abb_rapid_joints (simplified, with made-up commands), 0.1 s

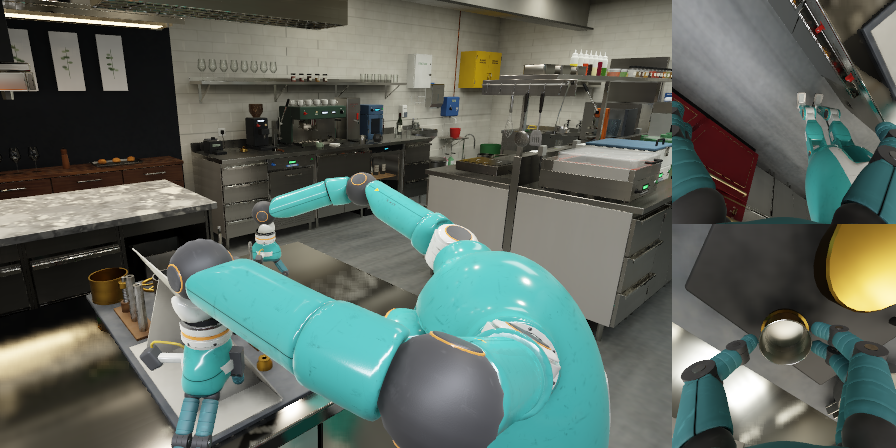R joints 109 71 -122 65 124 -71 3, 534 -460 65, 0 -1 -100, 100 1 0, 59, tips 0 -38 145, 12 38 147, -12 38 147. L joints 125 86 -101 104 -63 91 -51, 411 321 221, 1 0 -100, 0 -100 0, 126, tips 0 101 126, 12 -102 129, -12 -102 129. Torso joints 486. Base. Camera 216 777 658, 8 -95 -30, -100 -9 0
T_ROB_R: MoveAbsJ [108.7,70.5,-121.8,64.8,123.7,-71.2,3.2], v10, fine, tool0;
T_ROB_R: g_MoveTo 59.1;
T_ROB_R: Set_thumb [0.0,-38.5,145.3];
T_ROB_R: Set_index [11.5,37.5,146.6];
T_ROB_R: Set_middle [-11.5,37.9,146.6];
T_ROB_L: MoveAbsJ [125.4,86.2,-101.4,103.8,-63.2,91.4,-51.0], v10, fine, tool0;
T_ROB_L: g_MoveTo 126.1;
T_ROB_L: Set_thumb [0.0,101.2,125.9];
T_ROB_L: Set_index [11.5,-102.3,128.5];
T_ROB_L: Set_middle [-11.5,-102.3,128.5];
Set_torso [485.5];
Set_base [0.0,0.0,0.0];

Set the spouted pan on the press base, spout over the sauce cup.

T_ROB_R: g_MoveTo 67.5;
T_ROB_R: Set_thumb [0.0,-42.6,145.2];
T_ROB_R: Set_index [11.5,41.7,146.5];
T_ROB_R: Set_middle [-11.5,41.7,146.5];
T_ROB_L: Set_thumb [0.0,101.9,125.2];
T_ROB_L: Set_index [11.5,-102.8,128.0];
T_ROB_L: Set_middle [-11.5,-102.8,128.0];
